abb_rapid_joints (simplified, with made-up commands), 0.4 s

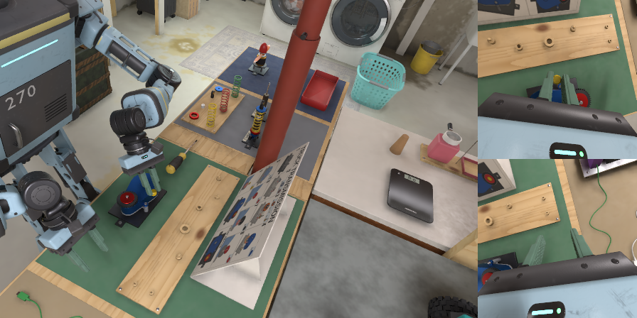R joints 91 59 -91 120 -130 72 71, 491 -275 121, 51 -3 -86, -5 -100 0, 50. L joints 73 14 -72 103 -143 86 53, 493 -31 115, 49 -22 -84, -41 -91 0, 17. Torso joints 498. Base. Camera 841 -521 884, -17 68 -71, 91 39 16
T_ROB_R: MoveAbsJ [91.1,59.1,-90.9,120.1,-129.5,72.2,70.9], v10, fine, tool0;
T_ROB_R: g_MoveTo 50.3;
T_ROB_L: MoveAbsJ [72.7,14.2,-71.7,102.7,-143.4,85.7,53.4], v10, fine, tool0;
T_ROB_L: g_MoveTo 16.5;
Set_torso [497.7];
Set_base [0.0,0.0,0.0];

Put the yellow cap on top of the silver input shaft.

T_ROB_R: MoveAbsJ [91.1,59.0,-90.9,120.1,-129.5,72.2,70.9], v10, fine, tool0;
T_ROB_L: MoveAbsJ [72.3,8.6,-74.1,108.5,-145.4,92.9,59.8], v200, fine, tool0;
T_ROB_L: g_MoveTo 7.5;
Set_base [0.1,-0.2,0.0];
